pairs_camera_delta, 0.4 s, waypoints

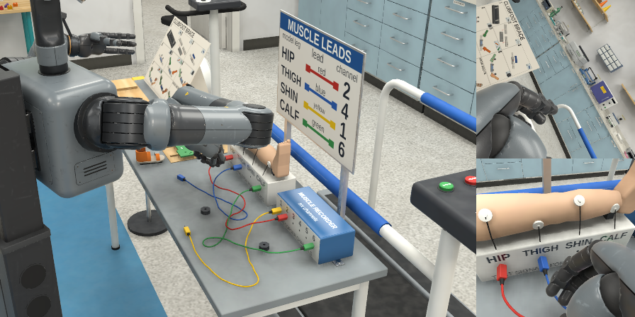R -91 -3 1873, -8 51 86, 96 26 -6, 29, tips 16 24 123, 26 69 124, 6 70 125, -13 40 67. L -337 -346 1882, 98 11 -16, -18 25 -95, 96, tips 17 13 122, 29 -106 123, 6 -107 125, -18 -107 121. Base. Camera 941, 0 -89 -46

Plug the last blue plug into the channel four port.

R: position x=-44 y=+8 z=+11 rotation rx=-4.7 ry=-19.6 rz=-19.7 thumb thumb_x=+0 thumb_y=+0 thumb_z=+0 index index_x=+0 index_y=+0 index_z=+0 middle middle_x=+0 middle_y=+0 middle_z=+0 ring ring_x=+0 ring_y=+0 ring_z=+0 | L: position x=+0 y=+0 z=+0 | base forward=+0 left=+0 turn_left=+0.0
